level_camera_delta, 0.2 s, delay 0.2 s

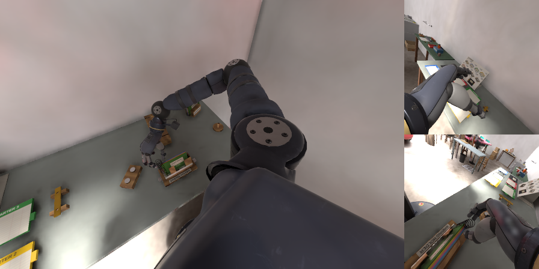R -191 536 276, 14 97 -21, -65 -7 -76, 32, tips 15 24 124, 24 71 126, 6 70 125, -10 41 66, -21 39 60. L -477 201 -243, -22 43 88, 97 17 16, 96, tips 15 12 123, 21 -106 124, 4 -106 125, -13 -107 122, -28 -104 102. Base. Head -57 52. Camera 1490, 0 78 62, 100 0 0

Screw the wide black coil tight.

R498500499485400523499t500500500i500500500m500500500r500500500l500500500 L499500500 B500500500 E501500
